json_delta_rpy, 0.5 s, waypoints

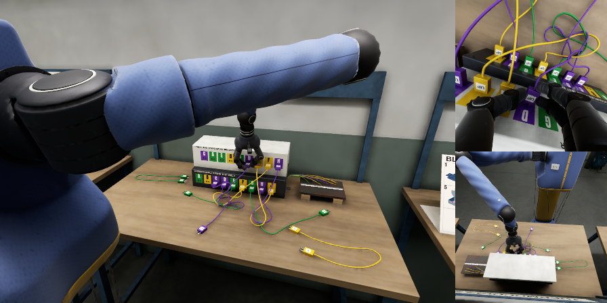R 823 -340 163, 30 3 -95, -28 96 -6, 15, tips 0 -19 174, 15 17 176, -15 19 177. Base. Camera -222 -562 667, 88 27 -38, 29 -96 -2

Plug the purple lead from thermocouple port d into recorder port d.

{"arm": {"position": {"x": 12.8, "y": -2.9, "z": 1.1}, "rotation": {"roll": 0.0, "pitch": 2.3, "yaw": 4.5}, "grip": 0.00, "thumb": {"thumb_x": 0.0, "thumb_y": 25.5, "thumb_z": -12.6}, "index": {"index_x": 0.0, "index_y": -20.2, "index_z": -8.6}, "middle": {"middle_x": 0.0, "middle_y": -22.8, "middle_z": -9.5}}}
